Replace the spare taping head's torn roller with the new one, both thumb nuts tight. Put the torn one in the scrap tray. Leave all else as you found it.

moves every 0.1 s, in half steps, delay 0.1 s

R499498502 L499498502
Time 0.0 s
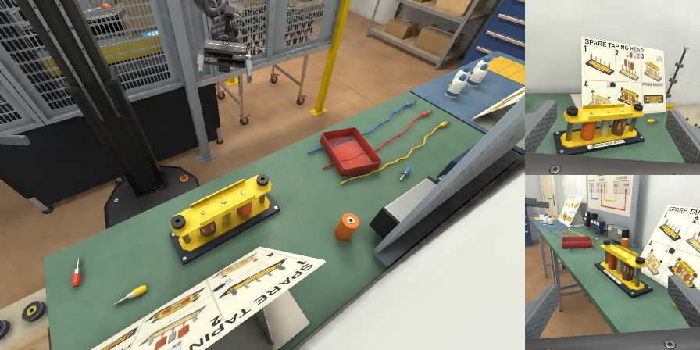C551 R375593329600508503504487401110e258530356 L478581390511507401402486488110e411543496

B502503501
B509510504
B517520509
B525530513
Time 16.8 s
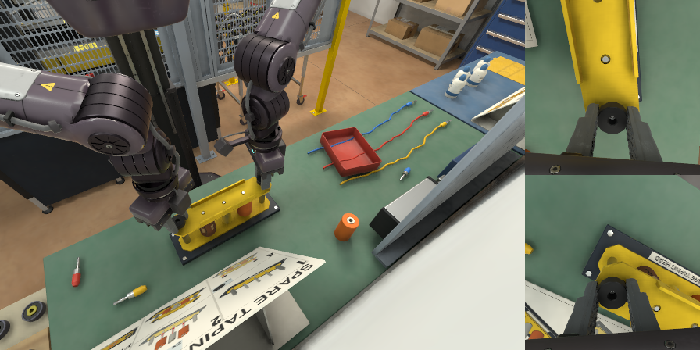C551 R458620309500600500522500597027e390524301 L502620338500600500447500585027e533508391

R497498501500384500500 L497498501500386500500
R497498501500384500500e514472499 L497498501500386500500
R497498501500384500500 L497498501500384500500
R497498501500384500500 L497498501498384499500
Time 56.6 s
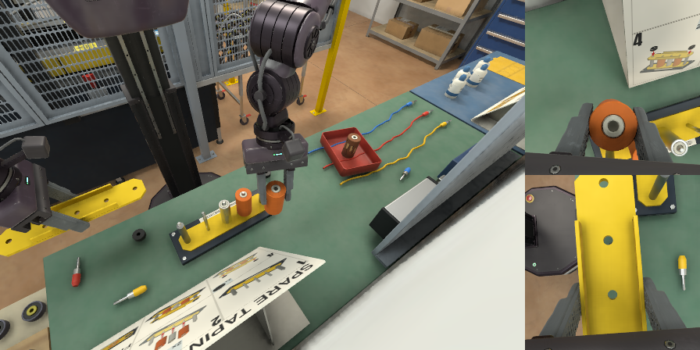C551 R415607306529594519555500417056e330512317 L505605316505595469401500484039e538512398

L376488501496544502500
L379490500496542502500
L392498501495538501500e472498458
L411506501493534500500e474502466
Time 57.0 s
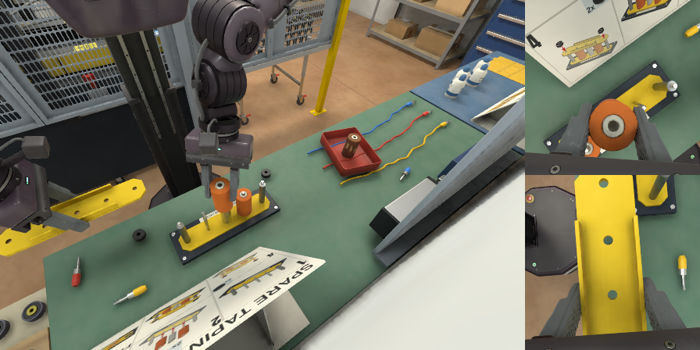C551 R415607306529594519555500417056e330512317 L476604315493594466402500520039e531512388

L448520502496520500500
L484530504
L500522504
hold
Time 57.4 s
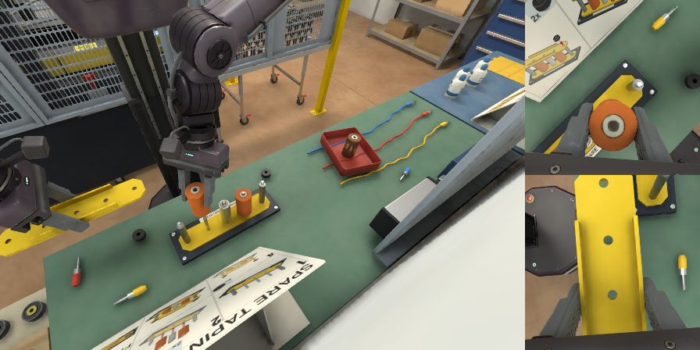C551 R415607306529594519555500416056e330513317 L469609315490593465404500529039e528514385

hold
hold
L501506503
L501516503
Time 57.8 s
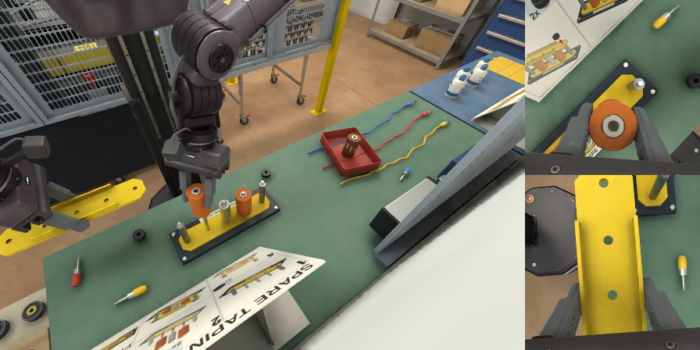C551 R415607306529594519555500417056e330512317 L469609315490593465404500529039e528515385

L502524504
L501528503
L501542503
L501556503
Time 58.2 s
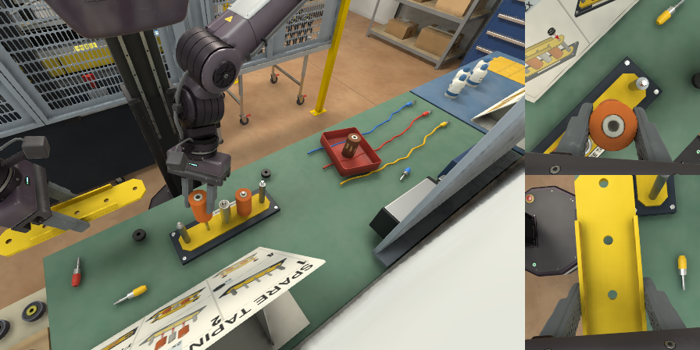C551 R415607306529594519555500417056e330512317 L469617315490593466404500529039e527519384

L501562503
L500560504
L501546503
L502528504
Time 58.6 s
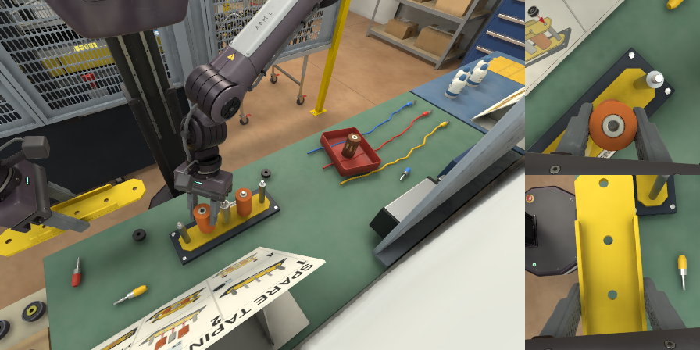C551 R415607306529594519555500417056e330513317 L469630315490593465404500529039e524527383

L501512503
hold
hold
hold
L501498503500500500517
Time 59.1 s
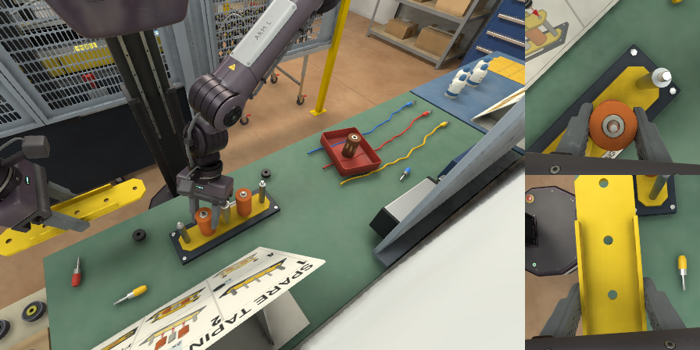C551 R415607306529594519555500417056e330512317 L469632315490593465404500529039e524528383

hold
hold
hold
hold
hold
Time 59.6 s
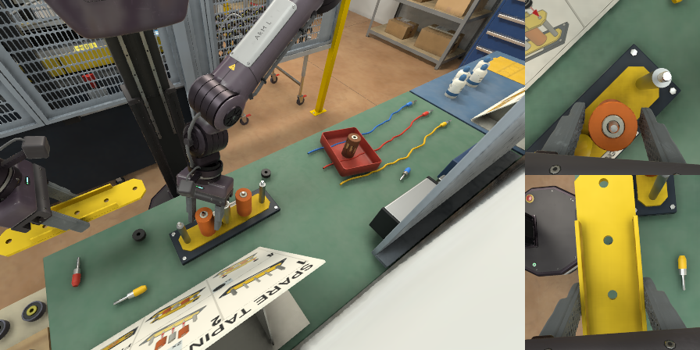C551 R415607306529594519555500417056e330512317 L469632315490593465404500528056e524528383

L500488504
L500468504
L501438503
L502410504
